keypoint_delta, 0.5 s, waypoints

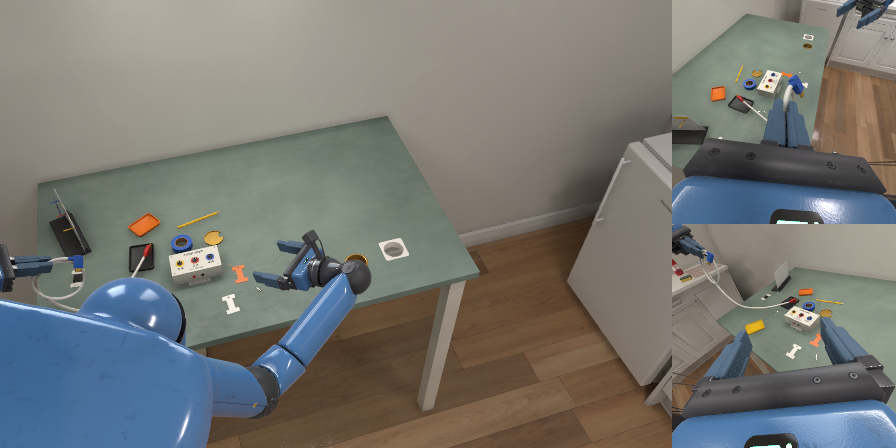R -145 1131 922, -84 31 44, 47 0 88, 94. L -642 1091 879, 75 45 48, 48 12 -87, 6. Base. Camera 1402, 0 74 68, 100 0 0

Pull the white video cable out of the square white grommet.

R500500500 L475636476482527496486533484 B500500500
